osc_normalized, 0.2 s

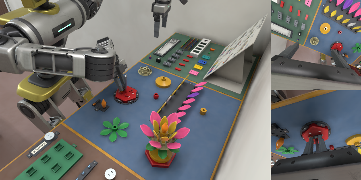R 289 93 45, 40 -8 -91, 21 98 0, 18. L 388 308 260, 0 0 -100, 0 -100 0, 110. Base. Camera 607 -522 633, -28 69 -66, 92 39 1

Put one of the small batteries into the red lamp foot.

[0.016, -0.006, -0.058, 0.000, 0.000, 0.000, 0.68, 0.000, 0.000, 0.000, 0.000, 0.000, 0.000, -1.00, 0.000, 0.000, 0.000]
